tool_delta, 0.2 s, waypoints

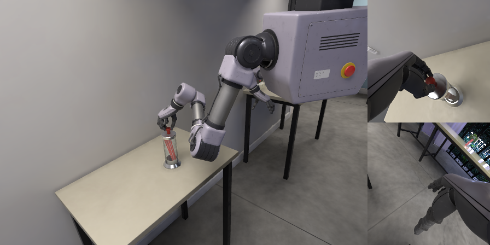R 463 629 1374, -3 100 6, 93 5 -38, 96, tips 15 -12 123, 26 105 124, 5 106 125, -16 106 122, -40 102 103. L -119 540 1038, -1 100 1, 97 2 -23, 17, tips 14 -30 124, 22 -62 125, 5 -63 124, -12 -43 56, -28 -40 51. Base. Camera 763, -3 45 89, 100 8 0

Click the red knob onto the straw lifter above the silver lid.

R500502500500500500500 L498507521498499500485t506462482i498521492m500520491r500500500l500500500 B500500500
